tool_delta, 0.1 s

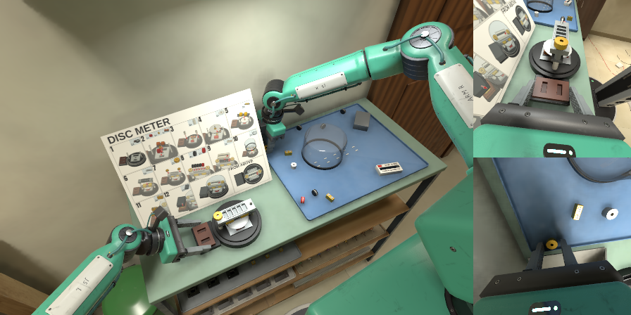R 53 736 665, -12 99 -6, 41 0 -91, 35. L -150 734 342, 75 57 34, 41 0 -91, 72. Base. Camera 763, -5 76 64, 100 7 0

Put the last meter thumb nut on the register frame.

R501500504 L500499500501500500490 B500500500
